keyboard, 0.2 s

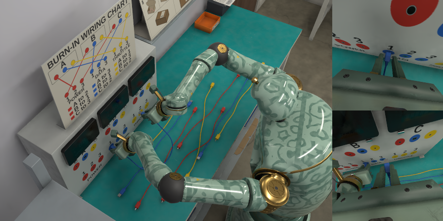R -79 1148 887, -56 75 35, 53 0 85, 14. L -212 1287 812, -57 74 35, 53 0 85, 25. Base. Camera 1369, 0 78 62, 100 0 0

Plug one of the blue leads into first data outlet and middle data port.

R> x13 L> d7 r8 s5
